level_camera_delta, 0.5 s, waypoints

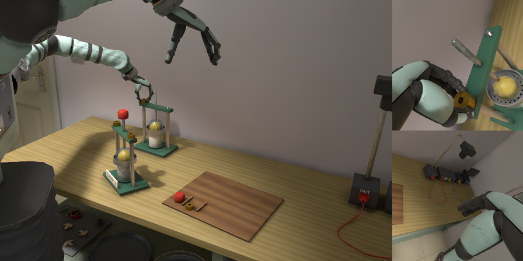R -4 165 787, 0 100 0, 98 0 18, 81, tips 13 -10 103, 18 89 104, 3 90 105. L -208 501 1509, 0 100 0, -91 0 -42, 22, tips 13 -21 104, 20 -55 105, 5 -56 105. Base. Camera 723, 2 39 92, 100 -4 0

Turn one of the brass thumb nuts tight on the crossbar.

R500500501 L501499501500491500503t500502500i500499500m500499500
